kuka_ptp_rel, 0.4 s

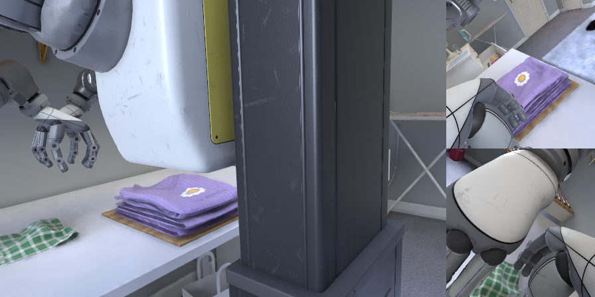R joints 71 44 -68 108 83 -53 -2, 613 7 398, 0 2 -100, 20 98 2, 36, tips 14 25 134, 25 77 135, 7 77 135, -11 78 131. L joints 117 39 -141 112 30 23 54, 514 9 397, -4 -1 -100, 19 98 -2, 37, tips 14 -24 134, 25 -78 135, 6 -77 135, -12 -77 132. Torso joints 706. Base. Camera -275 350 539, 66 -73 -16, -75 -66 -5

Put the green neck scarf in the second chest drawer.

R: PTP_REL {A1 -2.41, A2 -4.55, A3 -0.41, A4 -10.46, A5 4.73, A6 1.25, A7 -14.31}
R: GRIP(26.0)
R: SET_thumb({thumb_x -0.2, thumb_y 1.2, thumb_z 0.0})
R: SET_index({index_x 0.0, index_y -1.1, index_z 0.0})
R: SET_middle({middle_x 0.0, middle_y -1.2, middle_z 0.0})
L: PTP_REL {A1 -6.74, A2 -2.18, A3 1.66, A4 -5.45, A5 1.45, A6 -4.07, A7 -0.85}
L: GRIP(29.2)
L: SET_thumb({thumb_x -0.3, thumb_y 0.5, thumb_z -0.7})
L: SET_index({index_x 0.0, index_y -1.5, index_z 0.0})
L: SET_middle({middle_x 0.0, middle_y 1.2, middle_z 0.0})
